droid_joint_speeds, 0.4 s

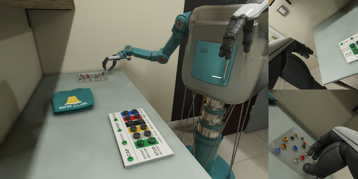R joints -5 35 57 75 75 -51 -53, 356 -703 60, 44 -12 -89, 86 -25 45, 19, tips 15 30 124, 21 64 125, 4 64 125. L joints 90 55 -48 136 77 -110 70, 398 222 350, 0 0 -100, -100 0 0, 96, tips 15 12 123, 21 -106 124, 4 -106 125. Torso joints 326. Base. Camera 866 431 429, -51 -76 -41, -83 56 0

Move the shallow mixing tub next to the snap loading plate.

[0.12, -0.07, -0.02, -0.23, 0.17, 0.08, -0.37, 0.80, 0.000, 0.000, 0.000, 0.000, 0.000, 0.000, 0.000, 0.000, 0.000, 0.00, 0.00, 0.00, 0.00, 0.00, 0.00, 0.00, 0.00, 0.000, 0.000, 0.000, 0.000, 0.000, 0.000, 0.000, 0.000, 0.000, 0.000, 0.000, 0.000, 0.000]
